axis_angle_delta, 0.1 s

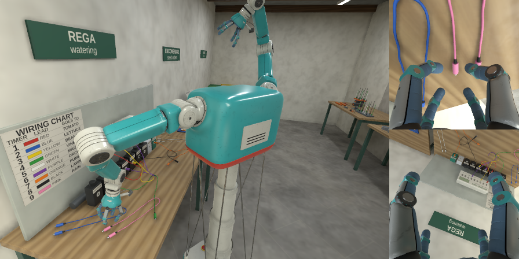R 286 -183 876, 57 28 -77, -26 95 15, 126, tips 0 -73 123, 72 0 123, 0 72 123, -72 0 123. L 193 554 61, -2 23 -97, -64 -75 -17, 49, tips 0 31 123, 32 0 123, 0 -31 123, -31 0 123. Base. Camera -561 677 777, 73 -58 -36, -60 -80 5

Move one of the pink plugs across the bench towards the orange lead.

right position: 0.1 0.0 0.0
left position: -0.2 0.0 -0.3; rotation: 0.14 0.02 -0.99 0.2; gripper: 4.9; thumb: 0.0 0.0 0.0; index: 0.0 0.0 0.0; middle: 0.0 0.0 0.0; ring: 0.0 0.0 0.0
base: 0.0 0.0 0.0
